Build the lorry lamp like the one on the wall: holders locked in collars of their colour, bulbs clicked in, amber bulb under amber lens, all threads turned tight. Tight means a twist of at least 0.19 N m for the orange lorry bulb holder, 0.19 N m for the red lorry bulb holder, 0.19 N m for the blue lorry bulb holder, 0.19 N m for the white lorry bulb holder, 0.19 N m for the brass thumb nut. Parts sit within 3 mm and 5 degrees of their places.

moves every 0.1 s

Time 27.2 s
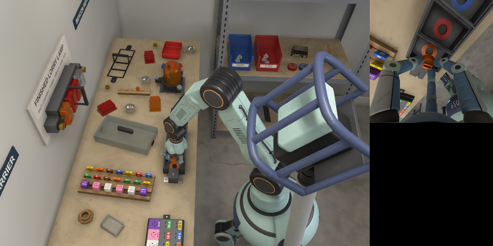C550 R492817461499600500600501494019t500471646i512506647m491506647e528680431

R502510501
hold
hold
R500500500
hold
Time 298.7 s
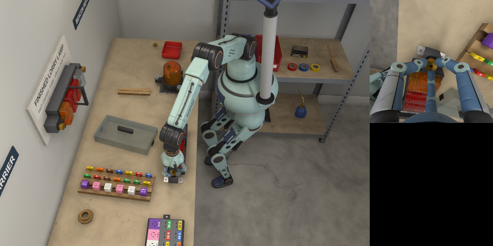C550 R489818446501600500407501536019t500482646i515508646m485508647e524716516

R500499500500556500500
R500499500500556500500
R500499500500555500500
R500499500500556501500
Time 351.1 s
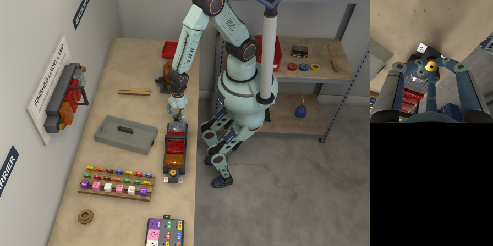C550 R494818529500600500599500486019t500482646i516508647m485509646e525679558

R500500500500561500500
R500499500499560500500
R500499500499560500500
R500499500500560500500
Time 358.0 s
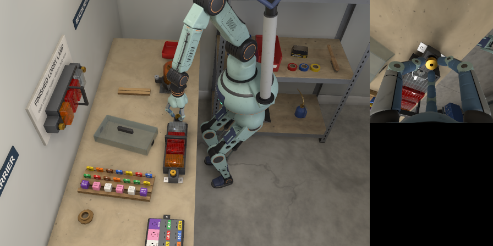C550 R494817529500600500600500506030t500477647i520512647m480512646e526679558

R500503500500449500500
R500502500500467500500
hold
hold
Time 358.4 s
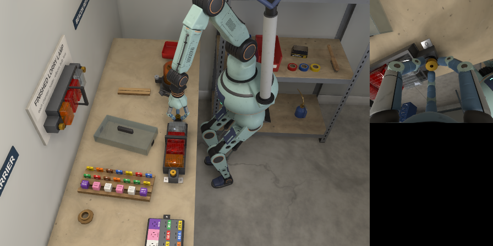C550 R494818528500600500585500553030t500477647i520512647m480512646e525679558

hold
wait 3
R500501500
hold
hold
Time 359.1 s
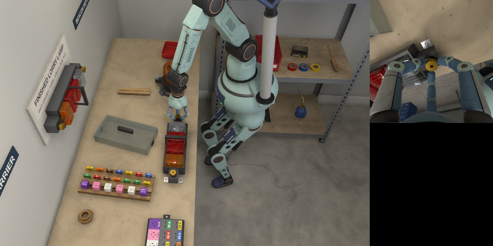C550 R494818528500600500585500552030t500477647i520512647m480512646e525679558

hold
Rt500505500i496497500m504497500
hold
Rt500505500i496497500m504497500
Rt500501500i499500500m504498500
Rt500504498i495497498m504498498
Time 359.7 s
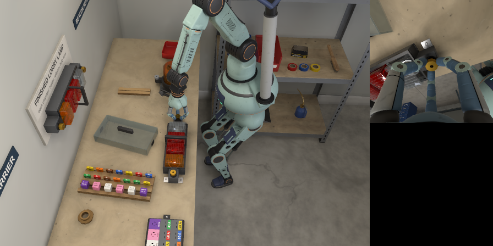C550 R494818528500600500585500552021t500482647i517510647m484509646e525679558

R500500500t500510496i488493494m511494494
Rt500512494i485491492m513492492
Rt500511495m513493493
hold
Ri487492493
R500499500500513500500
R500499500500537500500
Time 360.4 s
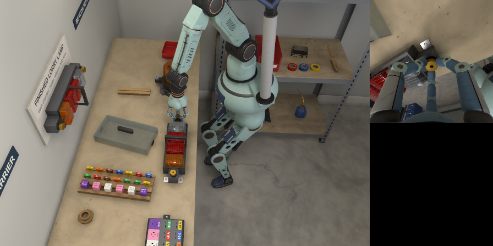C550 R494818528500600500589500546020t500483646i517509647m485509646e525679558

R500500500500554500500
R500500500500558500500i485492492m513491493
R500499500499560500500t500512494i483491491m514490492
R500499500499560500500t500514493i481491489m516489490
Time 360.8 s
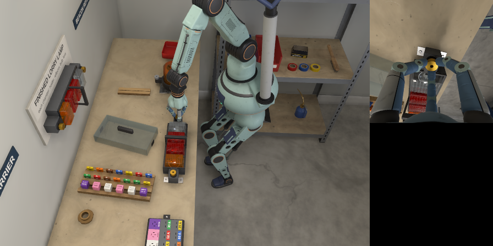C550 R494818529500600499589500454020t500482646i517508646m485509646e525679558

R500499500500561500500i480490489
R501499500500559500500m516489490
R501499500500560500500
R500499500499560500500
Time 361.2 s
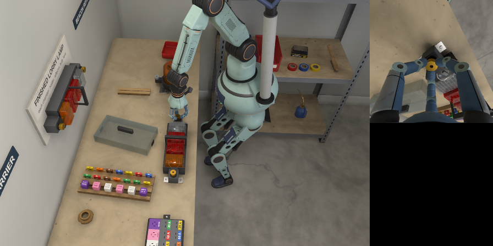C550 R494818529500600500530500405019t500482646i516508646m485509646e525679558

R500499500499559500500
R500499500499561500500
R500499499500561500500
R500499499500560500500
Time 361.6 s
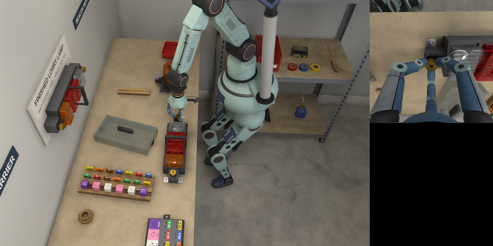C550 R494818529500600500435500424019t500482646i516508646m485508646e525679558

R500499499499559500500
R500499500499559500500
R500499500499560500500t500515493i482492490
R500499499500560500500
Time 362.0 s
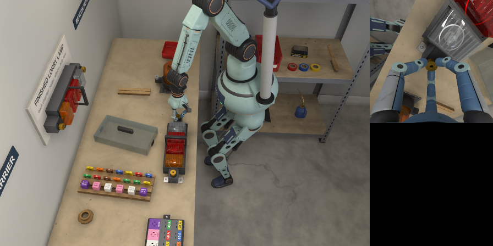C550 R494818529500600500400500502019t500482646i516509646m485508646e525679558

R500499499500561500500
R500499499499561500500
R500499500499561500500
R500499500500561500500
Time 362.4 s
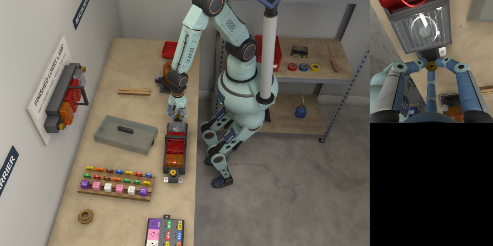C550 R494818529500600500440501580019t500483646i515509646m484509646e525679558

R500499500500560500500
R500499500500560500500i482490489m518489489
R500499500500560500500
R500499500500560500500
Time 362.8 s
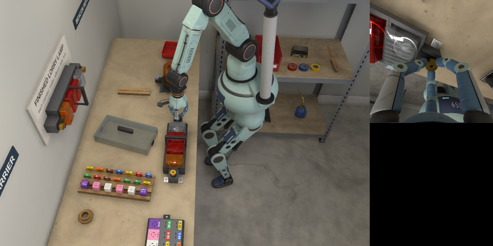C550 R494818529500600500525500597019t500483646i516509646m485509646e525680558

R500499500500547501500
R500499500500522501500
R500499500500506500500t500512494i485491491m515490491
Rt500510495i487493493m512492493
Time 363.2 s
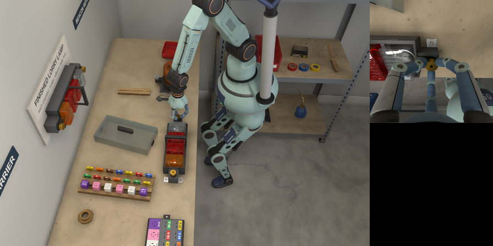C550 R494818529500600500554500584020t500483646i516509646m485509646e525679558

hold
Rt500505498i493496497m506496497
R500498500t500501500i499500500m501500500
Rt500498500i502501500m498501500
Rt500496500i503502500m497502500
Ri502501499
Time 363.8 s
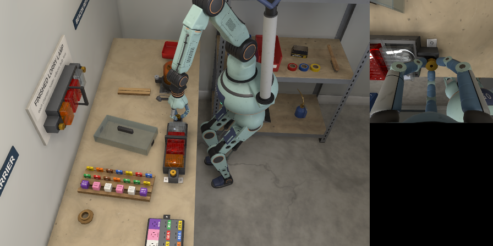C550 R494818529500600500553500585025t500480647i518510647m482510647e525679558

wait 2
Rt500499500i501501500m499500500
hold
R500499500
R500498500500488500500
R500497500500465500500
